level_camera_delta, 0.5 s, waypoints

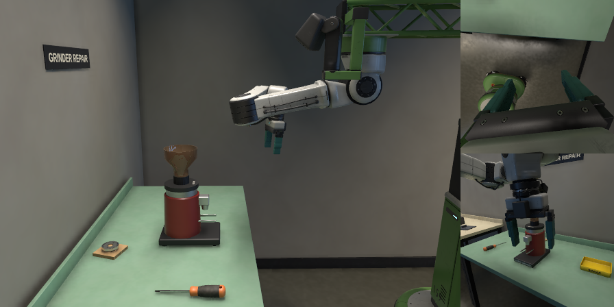R 179 350 1522, -8 100 4, -26 -6 96, 94. Base. Camera 640, 0 24 97, 100 0 0

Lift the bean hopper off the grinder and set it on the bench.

R489477482501510510500
